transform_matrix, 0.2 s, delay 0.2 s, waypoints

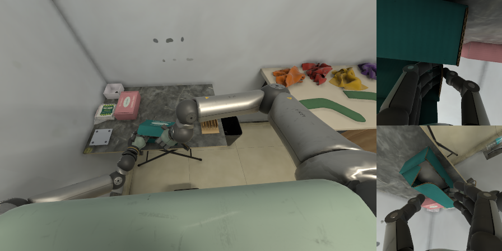R 432 81 188, 41 35 -84, -78 62 -12, 59, tips 0 -39 145, 23 38 146, 0 38 146, -23 37 146. L 542 238 96, 95 -15 -26, 14 99 -5, 0, tips 0 12 144, 23 -4 145, 0 -4 146, -23 -4 146. Camera 124 -5 752, 54 -4 -84, -8 -100 0
right matrix: -0.483 -0.776 0.406 0.432 -0.702 0.620 0.351 0.081 -0.524 -0.115 -0.844 0.188; gripper: 0.059; thumb: 0.000 -0.039 0.145; index: 0.023 0.038 0.146; middle: 0.000 0.038 0.146; ring: -0.023 0.037 0.146
left matrix: -0.265 0.143 0.954 0.542 -0.007 0.989 -0.150 0.238 -0.964 -0.047 -0.261 0.096; gripper: 0.000; thumb: 0.000 0.012 0.144; index: 0.023 -0.004 0.145; middle: 0.000 -0.004 0.146; ring: -0.023 -0.004 0.146

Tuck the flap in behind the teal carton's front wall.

right matrix: -0.278 -0.939 0.204 0.476 -0.925 0.319 0.206 0.128 -0.258 -0.132 -0.957 0.198; gripper: 0.060; index: 0.023 0.038 0.147; middle: 0.000 0.037 0.147; ring: -0.023 0.038 0.146
left matrix: -0.277 0.141 0.951 0.541 -0.006 0.989 -0.149 0.239 -0.961 -0.047 -0.273 0.094; thumb: 0.000 0.000 0.139; index: 0.023 0.001 0.143; middle: 0.000 0.003 0.143; ring: -0.023 0.002 0.143
